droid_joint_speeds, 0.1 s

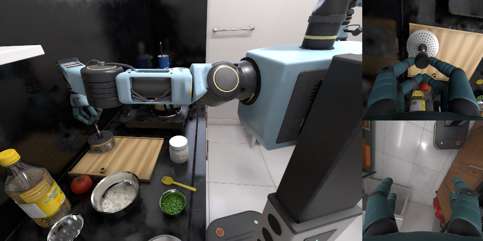R joints 24 126 -10 116 -53 91 105, 330 -403 337, 0 0 -100, 0 100 0, 112, tips 19 -66 131, 19 66 131, -19 66 131, -19 -66 131. L joints -37 96 32 60 -84 87 -130, 376 669 174, 1 1 -100, -23 -97 -1, 19, tips 19 16 130, 19 -19 130, -19 -5 127, -19 4 126. Torso joints 733. Base. Camera -300 404 535, 83 -16 -54, -22 -97 -5

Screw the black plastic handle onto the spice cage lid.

[0.00, 0.00, 0.00, 0.00, 0.00, 0.00, 0.00, 0.00, 0.000, 0.000, 0.000, 0.000, 0.000, 0.000, 0.000, 0.000, 0.000, 0.000, 0.000, 0.000, -0.29, 0.17, 0.09, -0.23, 0.21, -0.07, -1.38, 0.96, 0.000, 0.000, 0.000, 0.000, 0.000, 0.000, 0.000, 0.000, 0.000, 0.000, 0.000, 0.000, -0.001, 0.000, 0.000, 0.00]
